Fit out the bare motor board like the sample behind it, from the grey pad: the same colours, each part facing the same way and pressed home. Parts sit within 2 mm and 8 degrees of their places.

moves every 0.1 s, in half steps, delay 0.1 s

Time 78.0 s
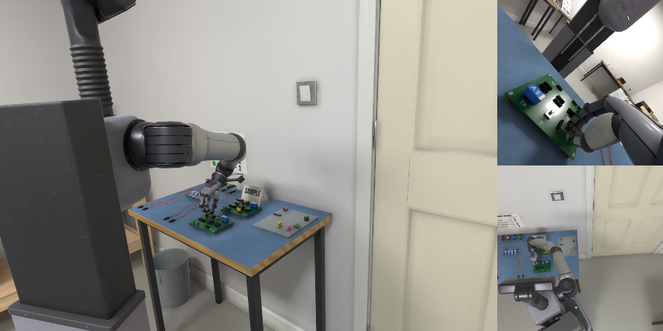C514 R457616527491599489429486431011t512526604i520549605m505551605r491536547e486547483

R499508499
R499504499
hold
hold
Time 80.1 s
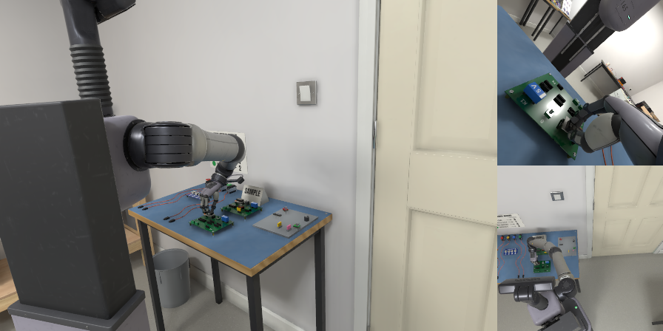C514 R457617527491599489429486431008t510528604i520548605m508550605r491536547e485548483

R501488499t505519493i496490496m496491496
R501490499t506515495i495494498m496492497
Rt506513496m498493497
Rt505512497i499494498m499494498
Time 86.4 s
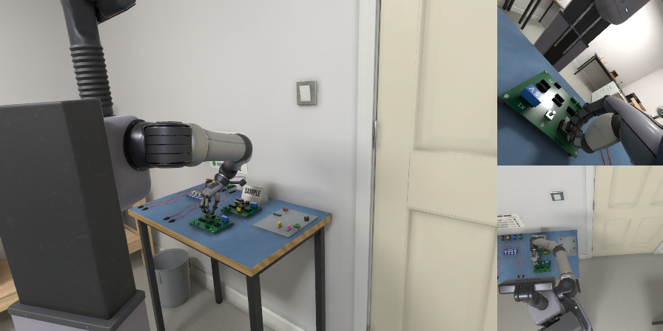C514 R457617527486599493422485439011t509526604i520549605m506551605r491536548e491547480

hold
hold
R497498500
Rt502508498i499496499
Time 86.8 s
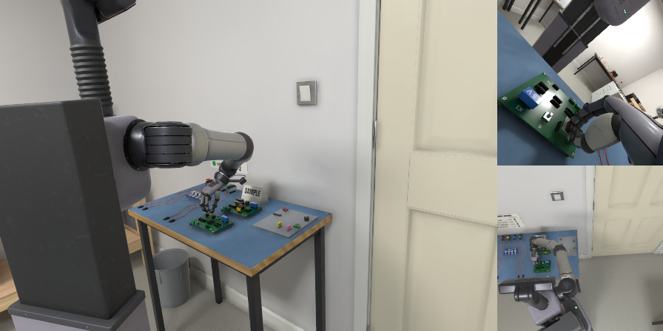C514 R457615527486599493422485439011t509526604i520549605m506551605r491536548e492546480

hold
hold
R499498499501502499500
R499498499501504499500
R500502497
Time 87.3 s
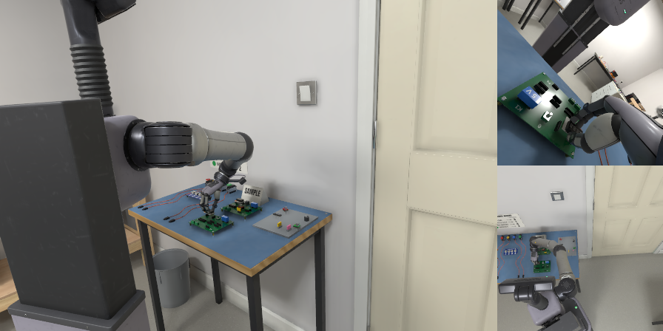C514 R457615527486599493422485440011t510526604i520549605m506551605r491536548e492546480

R500504497
R499508499
R500510500
R500512500
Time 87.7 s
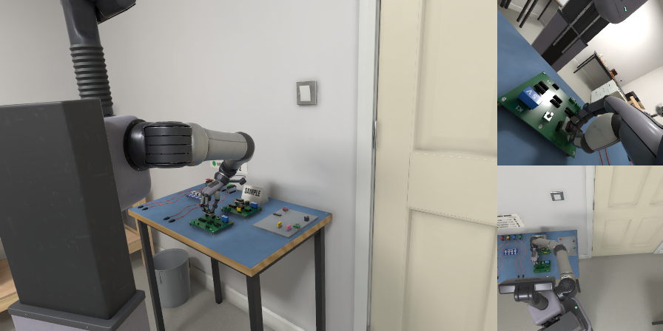C514 R457616527486599494421485441011t510526604i520549605m506551605r491536548e492546480

R500514500
R500516500
hold
hold
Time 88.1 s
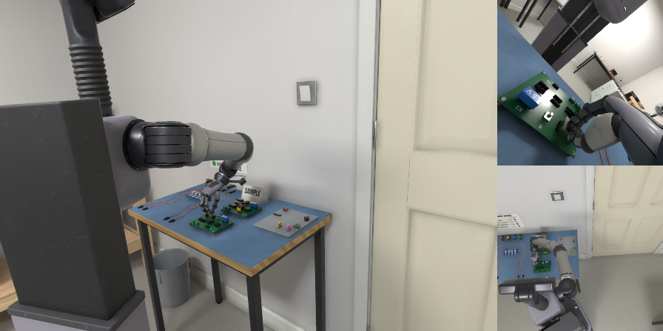C514 R457616527486599493421485441011t510527604i520549605m506551605r491536548e492547480

R500508500
R500502500
R500498500
R499496499
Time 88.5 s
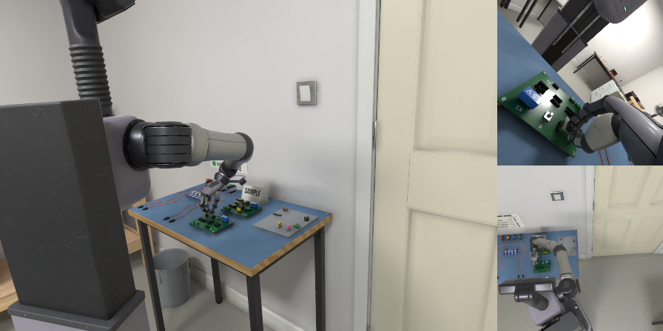C514 R457616527486599493421485441011t510527604i520549605m506551605r491536548e492547480

R499496499
hold
hold
hold
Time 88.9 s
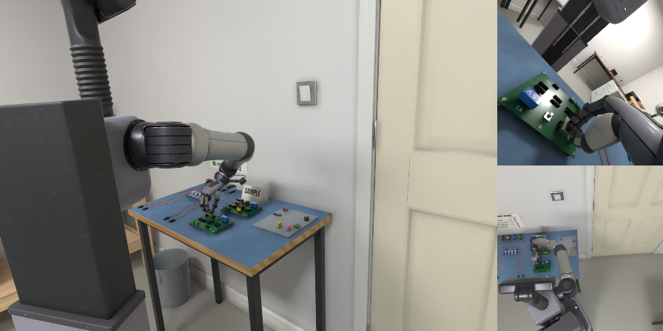C514 R457615527487599493421485441011t510526604i520549605m506551605r491536548e493546480

R497498500499498501500
R496498501498494504500
R496500501
R497502500
R499506499
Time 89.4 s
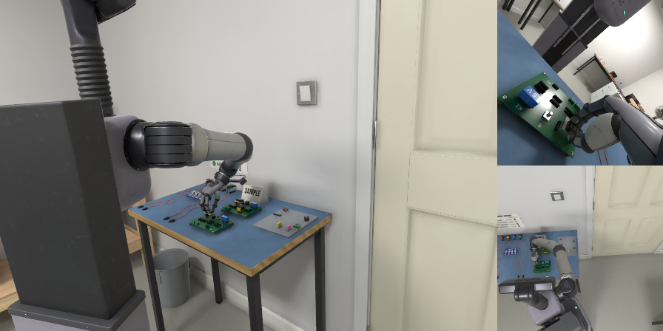C514 R457615527485599492422484439011t510526604i520549605m506551605r491536548e491547480

R499508499
R499508499499500499500
R497506500
hold
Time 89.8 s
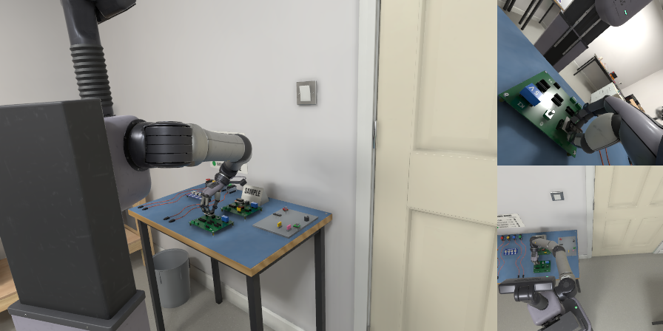C514 R457617527485599492423483439011t510526604i520549605m506551605r491536548e490548481

hold
hold
Rt502506499i499496499
Rt501502500i500499500m500499500
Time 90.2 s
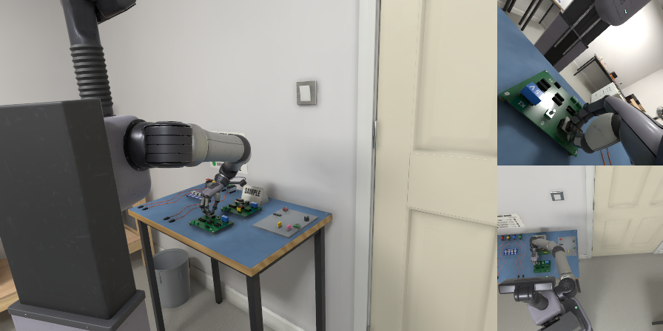C514 R457617527485599492423483439011t510526604i520549605m506551605r491536548e489548481

Rt500499500i500501500m500501500
Rt500498500i500502500m500503500
Rt500497500i500504500m500504500
Rt500496500i500504500m500504500
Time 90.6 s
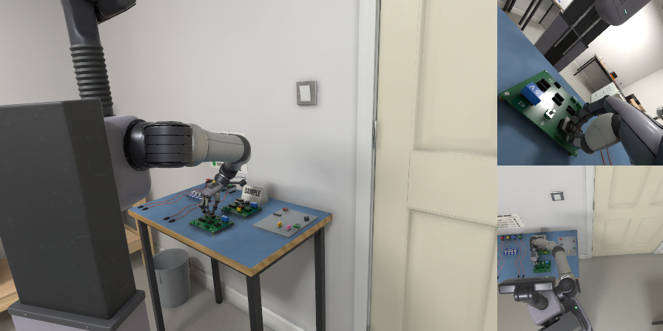C514 R457617527485599492423483439015t510524604i520551606m506553605r491536548e489548481

Rt501498500i500506500m500503500r500499502
Rt502499500r500499504
Rr500499505
Rr500499504
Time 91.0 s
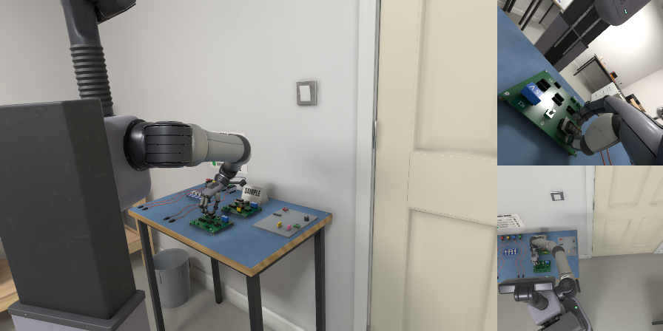C514 R457617527485599492423483439022t511522604i520556606m506557605r491535551e489548481

R499498499501500499500t501500500r500499503
R497490497506500492500
R497482497509500483500
R497478500512500478500r500500501
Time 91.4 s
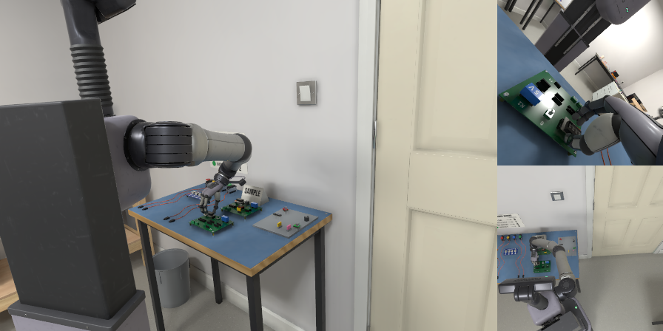C514 R457616527488599494422487439023t512522604i520557606m506557605r491533555e490547481

R497478503512500478500
R500484503509500486500
hold
R500496500
